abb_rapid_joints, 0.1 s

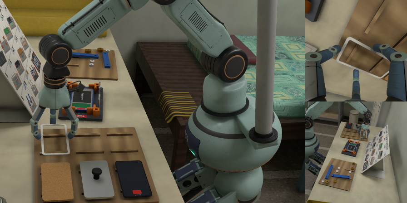R joints -15 29 85 -4 54 -72, 520 143 39, 0 0 -100, 1 100 0, 85, tips 0 -48 146, 46 26 147, -44 25 146. Torso joints 151. Base. Camera 606 1414 837, -25 -85 -47, -97 23 11
MoveAbsJ [-15.2,29.1,85.3,-3.8,54.5,-72.2], vmax, fine, tool0;
g_MoveTo 84.9;
Set_thumb [0.0,-48.1,146.4];
Set_index [45.8,26.0,146.7];
Set_middle [-43.8,25.2,146.2];
Set_torso [151.4];
Set_base [0.0,0.0,0.0];

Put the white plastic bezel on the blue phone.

MoveAbsJ [-13.6,24.3,87.0,-3.5,57.4,-73.4], vmax, fine, tool0;
g_MoveTo 81.2;
Set_thumb [0.0,-47.3,146.4];
Set_index [43.5,24.8,146.8];
Set_middle [-41.9,24.4,146.2];
Set_base [-0.1,0.0,0.0];
